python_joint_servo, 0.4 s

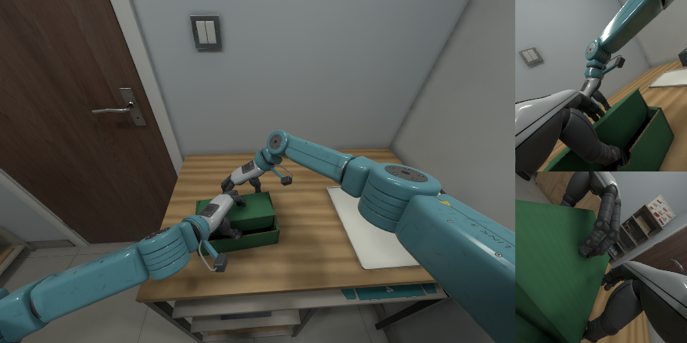R joints 83 5 -85 43 113 -57 -73, 594 30 63, 10 8 -99, -9 99 7, 78, tips 16 0 124, 22 93 125, 4 93 125. L joints 44 39 -65 126 0 -57 71, 478 38 101, 32 -38 -87, -87 24 -42, 61, tips 15 -9 125, 22 -85 126, 4 -86 126. Torso joints 268. Base. Head -2 42. Camera 167 -3 549, 74 -3 -67, -4 -100 0
right.servo_j([1.442, 0.083, -1.478, 0.747, 1.974, -0.994, -1.274])
right.gripper.move(0.078)
right.move_thumb(0.016, 0.000, 0.124)
right.move_index(0.022, 0.093, 0.125)
right.move_middle(0.004, 0.093, 0.125)
left.servo_j([0.768, 0.675, -1.138, 2.201, 0.001, -0.993, 1.240])
left.gripper.move(0.061)
left.move_thumb(0.015, -0.009, 0.125)
left.move_index(0.022, -0.085, 0.126)
left.move_middle(0.004, -0.086, 0.126)
torso.move(0.268)
base.move(0.000, 0.000, 0.000)
head.move(-0.039, 0.737)

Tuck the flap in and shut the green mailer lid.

right.servo_j([1.442, 0.085, -1.479, 0.751, 1.972, -0.991, -1.271])
right.gripper.move(0.079)
right.move_index(0.022, 0.094, 0.125)
left.servo_j([0.851, 0.636, -1.119, 2.205, 0.243, -1.168, 1.223])
left.gripper.move(0.096)
left.move_thumb(0.014, 0.012, 0.123)
left.move_index(0.021, -0.100, 0.125)
left.move_middle(0.004, -0.102, 0.125)
